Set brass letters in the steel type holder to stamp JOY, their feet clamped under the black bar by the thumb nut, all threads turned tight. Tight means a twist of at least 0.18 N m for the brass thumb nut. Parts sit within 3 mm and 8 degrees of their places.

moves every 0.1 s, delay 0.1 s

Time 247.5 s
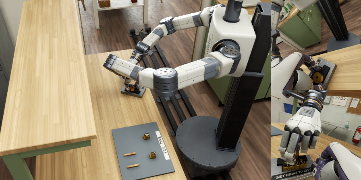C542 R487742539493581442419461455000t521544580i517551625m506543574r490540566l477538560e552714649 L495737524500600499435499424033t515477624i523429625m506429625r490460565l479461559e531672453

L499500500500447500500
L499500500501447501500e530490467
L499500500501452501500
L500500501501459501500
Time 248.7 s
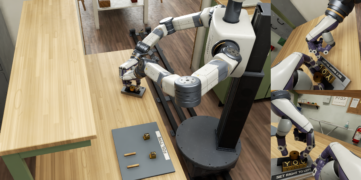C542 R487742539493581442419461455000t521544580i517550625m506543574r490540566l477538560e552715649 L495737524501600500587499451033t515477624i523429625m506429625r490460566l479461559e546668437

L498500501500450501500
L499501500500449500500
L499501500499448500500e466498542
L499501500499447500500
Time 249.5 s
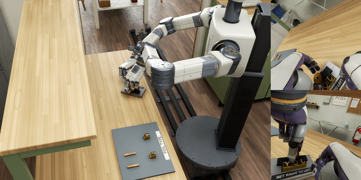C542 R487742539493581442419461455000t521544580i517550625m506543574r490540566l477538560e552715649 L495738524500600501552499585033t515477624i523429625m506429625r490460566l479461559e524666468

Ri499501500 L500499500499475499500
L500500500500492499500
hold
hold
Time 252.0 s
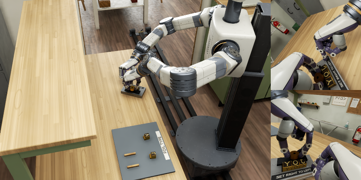C542 R487742540493581442419461455000t521544580i517551625m506543574r490540566l477538560e552715650 L495737524500600499588500452020t516473624i524438625m506438625r490458557l478459552e544659440

L500502500501534499500e508490496
L500501500501530499500r500498499l500499499e504496498
L499501500500528499500e502511494
L499502500500527499500e500523493
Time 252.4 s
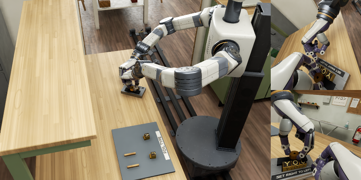C542 R487742540493581442419461455000t521544580i517551625m506543574r490540566l477538560e552715649 L495737525500600499557499418020t515473624i523438625m506438625r490457556l478458551e546658439

L500502499500529500500
L500501499500532500500
L500501500500535499500
L500501500500540499500
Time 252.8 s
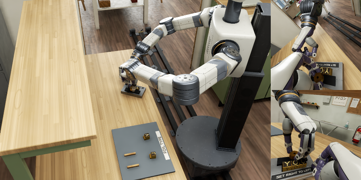C542 R487742540493581442419461455000t521544580i517551625m506543574r490540566l477538560e552715649 L495737525500600499514499401020t516473624i524438626m506438625r490457556l478458551e544667439

L500502499500547499500e477512522
L500502499500552500500
L500501500500554500500
L500501499500554499500e471504540
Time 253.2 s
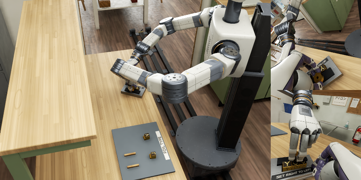C542 R487742540493581442419461455000t521544580i517551625m506543574r490540566l477538560e552715649 L495737524500600500452500413020t515473624i523438626m506438626r490457556l478458551e536671446

L500501499500555500500
L500501499499554500500e477499542
Ri500501500 L499501499499553500500t500484495
L499501499499546500500e487498531
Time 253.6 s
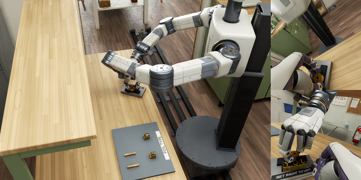C542 R487742540493581442419461455000t521544580i517551625m506543574r490540566l477538560e552715649 L495737524500600501401500485020t515473624i523438625m506439625r490457556l478458551e523673467

L499501500499526500500
Ri499501500
hold
hold
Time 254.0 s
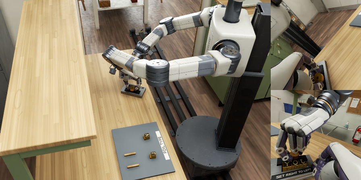C542 R487742540493581442419461455000t521544580i517551625m506543574r490540566l477538560e552715649 L495737524500600500400500507020t515473624i523438625m506439625r490457556l478458551e522672472

Lt500490498i499505499m500505498
Lt500498500i500501500m500501500
Lt500502500i500498500m500498500
Lt500504500i500496500m500496500
Lt500506500i500492500m500491500r500501501l500501501
Li500493500m500491500r500501502l501503503
Lt500501500m500495500r500502506l500501504
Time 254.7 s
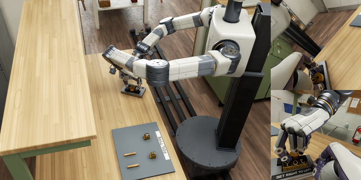C542 R487742540493581442419461455000t521544580i517551625m506543574r490540566l477538560e552715649 L495737524500600500400500507029t515477624i524433626m506434626r490457556l478458551e522672472

Lt500498500r500501504l501502504
L499501500500492500500r500501506l501501506
L499501500500473500500r500501505l501501504e507500483
Ri499501500 L499501499500457500500r500502503
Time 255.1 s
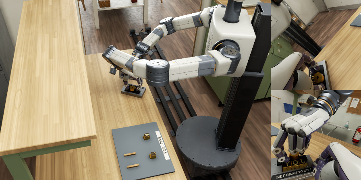C542 R487742540493581442419461455000t521544580i517551625m506543574r490540566l477538560e552715649 L495737524500600500400500503034t515478624i524429626m506429626r490459562l479461556e522673471

L499501499500451500500r500500502l500500501e517502464
L499501500501449500500m501500500r500500501l500500501
L499501501501449500500e524497461
L499501500501449500500
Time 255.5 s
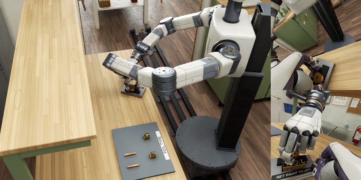C542 R487742540493581442419461455000t521544580i517551625m506543574r490540566l477538560e552715649 L495737524500600499428500431034t515477624i524429626m506429625r490460566l478461559e531672453

L499501500500449500500e528492465
L499501500500451500500
L499501500501454501500i500501500
L498501500501457501500m499501500e520484483
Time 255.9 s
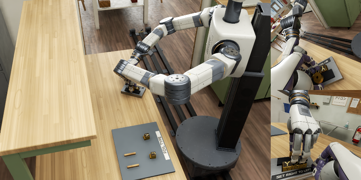C542 R487742540493581442419461455000t521544580i517551625m506543574r490540566l477538560e552715650 L495737524501600499485499401034t515477624i524429626m507429625r490460566l478461559e540670442

L499501500500462500500
L499501500500468500500i500499500m499500500
L499501500500470500500e506494496
L499501500500470500500e503503497
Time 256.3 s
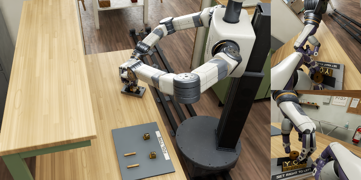C542 R487742540493581442419461455000t521544580i517551625m506543574r490540566l477538560e552715649 L495737524500600499546499411033t515477624i524430626m506429625r490460566l478461559e547663437

L499501500500469500500
L499501500500468500500m501500500
L498501500500465500500
L498501500500460500500
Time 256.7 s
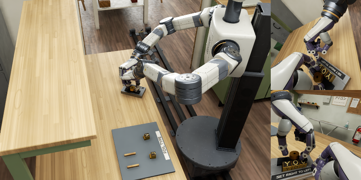C542 R487742540493581442419461455000t521544580i517551625m506543574r490540566l477538560e552715649 L495737524501600500581499441033t515477624i524429625m506429625r490460566l478461559e546664438

L498501500500455500500e478501522
L498501500499452500500
L498500500499449500500e468495539
L499500500499449500500
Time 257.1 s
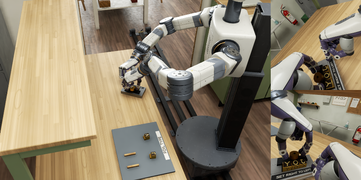C542 R487742540493581442419461455000t521544580i517551625m506543574r490540566l477538560e552715649 L495737524501600500600500496033t515477624i524429626m507429625r490460566l478461559e538664445

L499501500499450500500e472500543
L500502500499449499500
L500501500499454499500
L500501500499472499500e489504523
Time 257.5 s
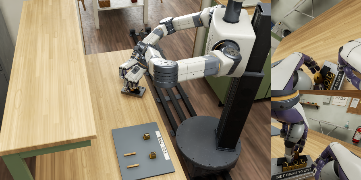C542 R487742540493581442419461455000t521544580i517551625m506543574r490540566l477538560e552715649 L495737524499600501576500566033t515477624i524429626m507429625r490460566l478461559e527665462

L500501500499490499500
hold
hold
Lt500495500i500505500m500505500
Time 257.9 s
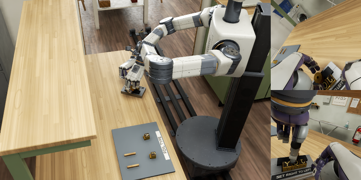C542 R487742540493581442419461455000t521544580i517551625m506543574r490540566l477538560e552715649 L495737524500600500557500582033t515477624i524429626m507429625r490460566l478461559e524666467

hold
Lt500495500i500506500m500505500
Ri500501500 Lt500501500i500506500m500505500
Lt500501500i500506500m500505500
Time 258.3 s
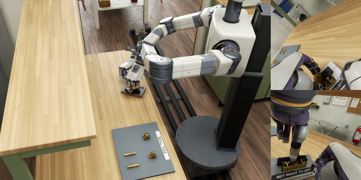C542 R487742540493581442419461455000t521544580i517551625m506543574r490540566l477538560e552715649 L495737524500600500557500582025t515474625i524435626m507435625r490460566l478461559e524666468

Li500501500m500506500
Lt500494499i499502499m499502499
Lt501486497i499505498m499503498r500500498l501499498
Ri499501500 Lt502481495i499509497m499506496r500500497
Lt501485496i499508498m500506497l501500497
L499500500500505500500t501485496m500507497r500500497l500500498
